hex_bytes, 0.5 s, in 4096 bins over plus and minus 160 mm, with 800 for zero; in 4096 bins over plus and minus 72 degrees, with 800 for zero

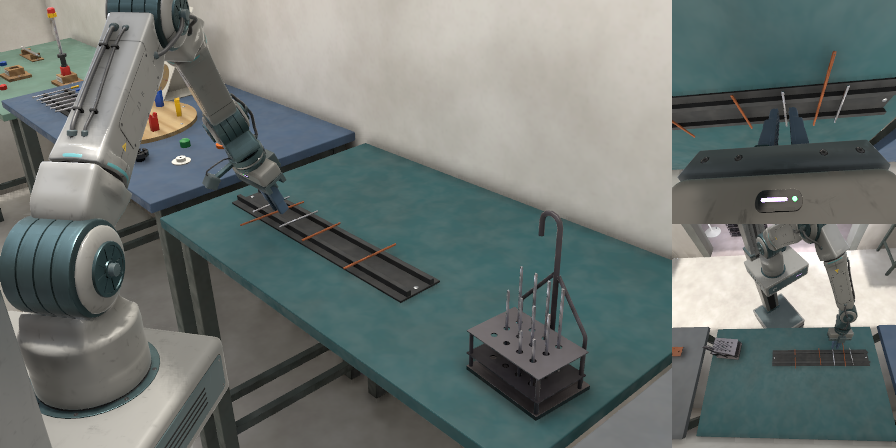R -162 656 1354, 32 91 25, -62 0 78, 13. Base. Camera 1522, -3 46 89, 100 7 0

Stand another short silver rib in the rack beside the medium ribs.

8907FA996800800800E10800800800
